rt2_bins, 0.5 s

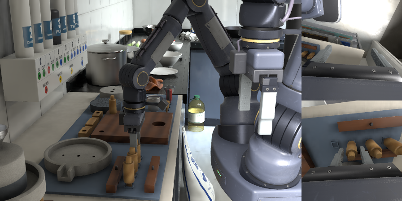R 425 -7 74, 0 0 -100, 16 99 0, 44. L 215 440 336, 0 0 -100, 0 100 0, 110. Base. Camera 423 1070 565, -4 -95 -30, -100 4 0

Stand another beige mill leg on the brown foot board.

0 128 128 123 128 127 128 245 128 128 128 128 128 128 0 128 128 128
